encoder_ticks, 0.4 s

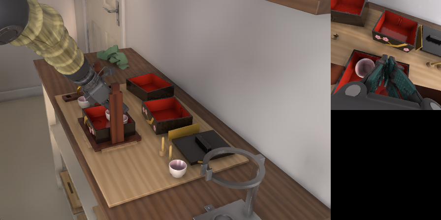R joints 141 22 52 128 -103 -47 97, 644 36 949, 58 15 -80, 22 -97 -2, 4. Torso joints 476. Base. Camera 523 -967 1517, 23 84 -49, 97 -25 4
3652,2298,2635,3505,880,1508,3149,4,476,0,0,2048

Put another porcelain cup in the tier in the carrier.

3638,2296,2634,3509,857,1504,3166,0,476,0,0,2048
